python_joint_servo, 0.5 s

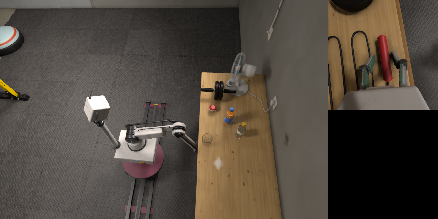R joints 88 72 155 -32 91 92, -72 -701 15, -52 0 -85, 0 100 0, 49. Torso joints 20. Base. Camera -775 -568 2349, 50 14 -86, 13 -99 -9
arm.servo_j([1.530, 1.262, 2.703, -0.552, 1.590, 1.605])
arm.gripper.move(0.049)
torso.move(0.020)
base.move(0.000, 0.000, 0.000)

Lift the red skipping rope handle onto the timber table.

arm.gripper.move(0.000)
